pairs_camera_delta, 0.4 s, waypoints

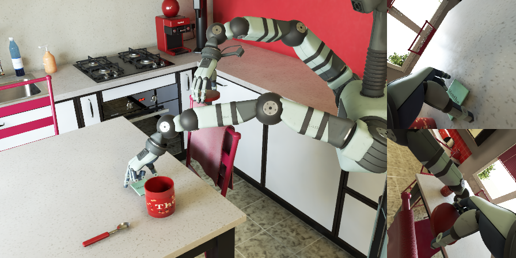R 47 -109 1251, 6 90 43, -51 39 -76, 79, tips 12 -8 104, 17 83 106, 3 84 106, -10 83 102. L -161 162 1199, 4 89 46, 94 -19 29, 62, tips 13 12 103, 13 -88 104, 5 -36 62, -9 -34 55. Camera 1758, -4 -89 -46

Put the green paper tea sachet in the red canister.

R: position x=+1 y=-1 z=+0 grip=-14 thumb thumb_x=+0 thumb_y=+17 thumb_z=+3 index index_x=-1 index_y=-12 index_z=+2 middle middle_x=+1 middle_y=-5 middle_z=+1 ring ring_x=+0 ring_y=+0 ring_z=+0 | L: position x=-1 y=-6 z=-3 rotation rx=+0.0 ry=+0.0 rz=+0.1 grip=-1 thumb thumb_x=+0 thumb_y=-1 thumb_z=+1 index index_x=+0 index_y=+0 index_z=+0 middle middle_x=+0 middle_y=+0 middle_z=+0 ring ring_x=+0 ring_y=+0 ring_z=+0
